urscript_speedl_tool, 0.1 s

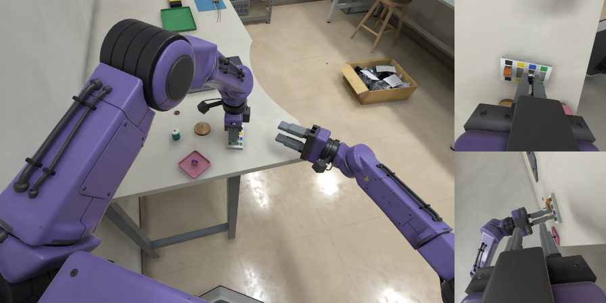R 158 537 456, -85 5 52, -2 99 -12, 37. L 19 602 499, 0 100 0, -7 0 -100, 11. Camera 631, 0 81 58, 100 0 0

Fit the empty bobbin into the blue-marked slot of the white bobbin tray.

speedl(in_tool([0.000, 0.000, 0.000, 0.00, 0.00, 0.00]), a=5) # right
rq_move(156) # right
speedl(in_tool([0.000, 0.000, 0.000, 0.00, 0.00, 0.00]), a=5) # left
rq_move(255) # left
